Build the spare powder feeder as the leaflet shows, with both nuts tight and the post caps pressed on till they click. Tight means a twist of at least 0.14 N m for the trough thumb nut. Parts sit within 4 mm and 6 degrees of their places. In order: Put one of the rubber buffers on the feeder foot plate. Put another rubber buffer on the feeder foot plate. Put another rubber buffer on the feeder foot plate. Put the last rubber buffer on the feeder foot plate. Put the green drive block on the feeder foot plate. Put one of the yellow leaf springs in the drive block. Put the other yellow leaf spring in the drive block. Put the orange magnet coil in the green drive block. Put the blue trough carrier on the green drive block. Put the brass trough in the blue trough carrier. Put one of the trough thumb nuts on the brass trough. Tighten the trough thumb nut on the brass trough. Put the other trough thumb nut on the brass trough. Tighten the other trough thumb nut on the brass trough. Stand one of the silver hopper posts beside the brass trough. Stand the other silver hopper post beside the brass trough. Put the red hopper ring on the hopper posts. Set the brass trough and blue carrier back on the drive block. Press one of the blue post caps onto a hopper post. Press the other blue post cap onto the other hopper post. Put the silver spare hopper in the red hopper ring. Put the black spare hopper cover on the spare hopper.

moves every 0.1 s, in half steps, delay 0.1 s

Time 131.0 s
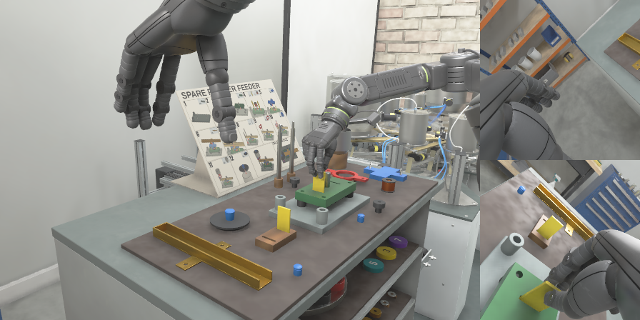C516 R546569469491599495429490431000t512532604i520544606m505545605r492535547l482534543e636515503 L489514340500600500575500434080t513510603i518411604m503410605r489410602l476412586e561487277

Rt502509497i499495498m499496497r500501500
R502498499t501503499i500498499m500498499
Rt500499500i500501500m500501500r500499500
Rt500499500i500502500m500501500r500499500
Rt500499500i500502500m500502500
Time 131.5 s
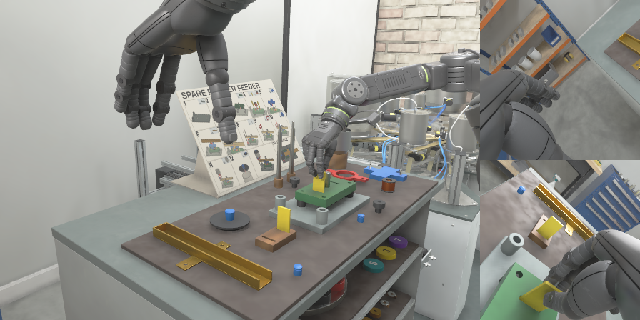C516 R546569469491599495429490431003t512530605i521545606m505546605r492535547l482534543e636515503 L489514340500600500575500434080t513510603i518411604m503410605r489410602l476412586e561487277

R504494499t500498500i500502500m500503500
R504476499t500495500i499507500m500506500r500500501l500500501
R501452496t500493500i499510500m500508500r500500503l500499503
R488434479500498500500r500499503l500499505
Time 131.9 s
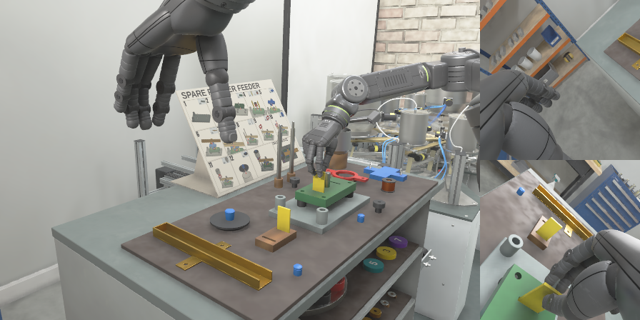C516 R546565469491599495429490431013t512526605i520551605m505552605r492534548l482534544e636514503 L489514340500600500575500434080t513510603i518411604m503410605r489410602l476412586e561487277

R471430456499496498500i500504500r500499505e463462494
R453452430499494498500e430466487
R439484412499494498500r500500503l500500501e409476481
R431510399499494498500r500500503l500500501e399490475
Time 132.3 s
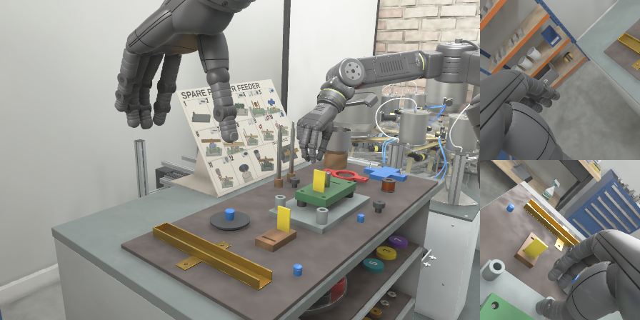C516 R539557460492600494430490429020t512523605i520555606m505556605r492533553l482533548e627508502 L489514340500600500575500434080t513510603i518411604m503410605r489410602l476412586e561487277

R428520396498494499500r500500502l500500501e393500469
R430524395498492499500l501500501e395500462
R435526400498492501500l501499502
R450532423l501500501
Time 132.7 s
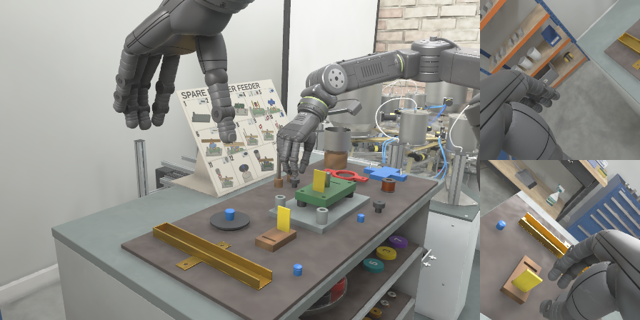C516 R527561443494600493433491426020t512523605i520555606m505556605r492533555l482533549e610508496 L489514340500600500575500434080t513510603i518411604m503410605r489410602l476412586e561488277

R468532449l500500501
R486526475
hold
hold
